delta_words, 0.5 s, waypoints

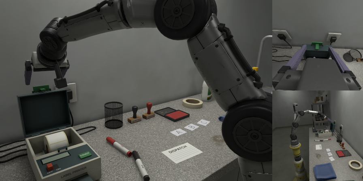R -287 154 627, -47 60 65, 82 3 57, 80. Camera 407, 1 28 96, 100 -2 0

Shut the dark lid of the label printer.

R left 3 down 1 away 3 tipaway 2 ccw 1
